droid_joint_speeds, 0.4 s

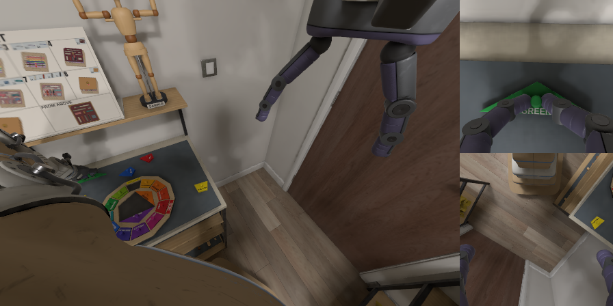R joints 151 -17 -137 55 77 99 -149, 283 24 530, 0 0 -100, 0 100 0, 126, tips 0 -74 146, 0 74 147. L joints 20 84 -105 50 10 2 -115, 137 860 34, 27 51 -82, 88 -47 0, 8, tips 0 13 146, 0 -12 147. Torso joints 601. Base. Camera 85 44 651, 61 33 -72, 48 -88 0

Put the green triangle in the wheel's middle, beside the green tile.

[0.00, 0.01, 0.01, 0.00, -0.01, 0.01, -0.01, 0.00, 0.000, 0.000, 0.000, 0.000, 0.000, 0.000, 0.50, 0.62, 0.38, 1.26, -1.03, -0.80, 0.12, 1.00, 0.000, 0.000, 0.000, 0.000, -0.006, 0.000, -0.001, 0.000, 0.000, 0.000]
